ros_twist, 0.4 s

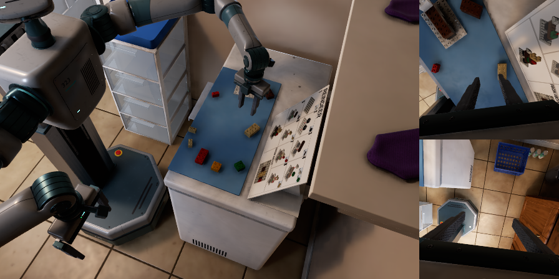R 393 -408 1082, 0 0 -100, 0 -100 0, 128. L 659 250 970, 0 0 -100, 93 -36 0, 50. Base. Camera 768 -540 1927, -17 52 -84, 94 34 1

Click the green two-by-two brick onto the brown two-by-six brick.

right_twist: {linear: {x: 0.000, y: -0.001, z: 0.000}, angular: {x: 0.00, y: 0.00, z: 0.00}}
right_gripper: {position: 0.128}
left_twist: {linear: {x: 0.048, y: -0.237, z: -0.033}, angular: {x: 0.00, y: 0.00, z: -0.36}}
left_gripper: {position: 0.050}
cmd_vel: {linear: {x: 0.000, y: 0.000}, angular: {z: 0.000}}
